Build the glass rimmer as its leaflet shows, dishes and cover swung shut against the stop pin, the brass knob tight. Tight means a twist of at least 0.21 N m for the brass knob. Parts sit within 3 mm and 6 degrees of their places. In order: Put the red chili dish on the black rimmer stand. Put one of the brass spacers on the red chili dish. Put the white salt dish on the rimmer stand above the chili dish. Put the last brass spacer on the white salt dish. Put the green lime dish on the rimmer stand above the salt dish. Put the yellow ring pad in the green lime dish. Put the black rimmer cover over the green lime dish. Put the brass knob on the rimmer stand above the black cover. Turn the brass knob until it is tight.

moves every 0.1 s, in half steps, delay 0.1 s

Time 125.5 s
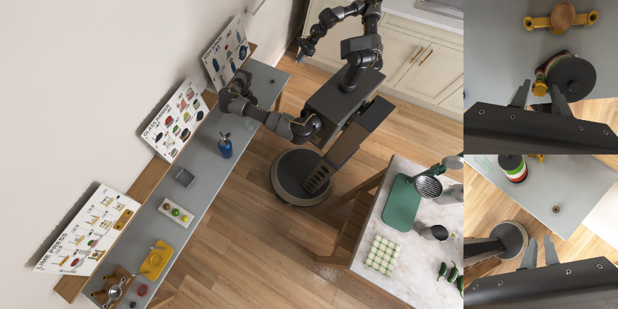C567 R581806539460591486465500594015e667731564 L493840478500600500568500573041e474746426

L500500500499366498500e500500500
L500498500500366500500
Re500500500 L501500497498366501500e500500500
L501502497499366498500e499500498
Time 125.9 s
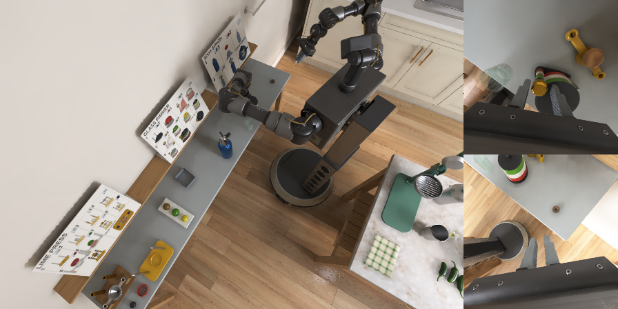C567 R581806539460591486465500594015e667731564 L493839478500600500486500599041e474746426

Re500502500 L499498498499366498500e501490502
L502498499499364498500e498502497
Re500500500 L502500499500366500500e500498500
Re500502500 L502502499500372500460e500498500
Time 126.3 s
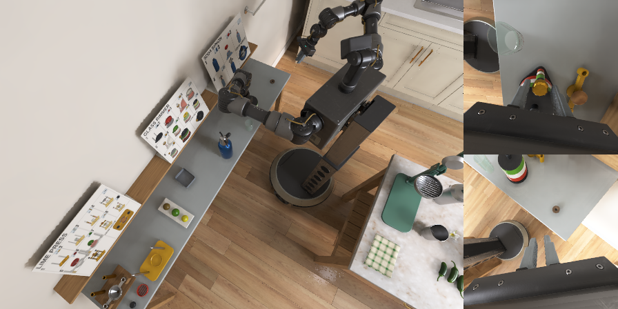C567 R581806539460591486465500594015e667731564 L493839478501600500414501552041e474745426

L499500498500416500500
L499500498499462498500
hold
hold
